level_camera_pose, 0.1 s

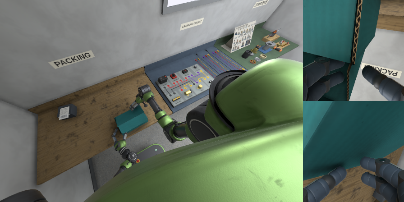R -162 800 383, -61 68 -41, -37 -70 -61, 18, tips 0 -18 145, 12 17 146, -12 17 146. L -257 814 201, -22 -2 98, -98 1 -22, 23, tips 0 20 145, 12 -20 146, -12 -19 147. Base. Camera 919, 0 87 50, 100 0 0
R459700346439568459463430439018t500500500i500500500m500500500 L436703300478498598402501478023t500500500i500500500m500500500 B500500500

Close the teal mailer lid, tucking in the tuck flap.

R459700346439568459463430439022t500496501 L437703292479497598402501479023
